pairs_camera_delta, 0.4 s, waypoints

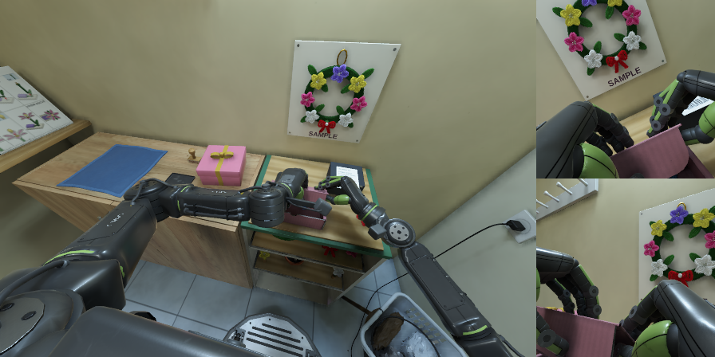R 159 33 559, -77 0 63, 2 -100 3, 1, tips 16 32 124, 20 49 125, 4 48 124, -12 49 120, -28 49 110. L 105 40 542, 37 41 84, -21 91 -35, 31, tips 16 -22 124, 20 -67 125, 4 -70 125, -13 -71 121, -27 -67 109. Base. Camera 1345, 0 -71 -71

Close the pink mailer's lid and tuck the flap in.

R: position x=+1 y=+1 z=+2 rotation rx=-0.5 ry=-0.1 rz=+0.0 grip=+13 thumb thumb_x=+0 thumb_y=-9 thumb_z=-1 index index_x=+0 index_y=+13 index_z=+0 middle middle_x=+0 middle_y=+11 middle_z=+0 ring ring_x=+0 ring_y=+10 ring_z=+1 little little_x=+0 little_y=+11 little_z=+0 | L: position x=+0 y=+0 z=+2 rotation rx=-0.1 ry=-0.2 rz=-0.1 grip=-15 thumb thumb_x=+0 thumb_y=-6 thumb_z=-1 index index_x=+0 index_y=+2 index_z=-1 middle middle_x=+0 middle_y=+2 middle_z=+0 ring ring_x=+0 ring_y=+1 ring_z=+0 little little_x=+0 little_y=+0 little_z=+0 | base forward=+0 left=+0 turn_left=+0.0
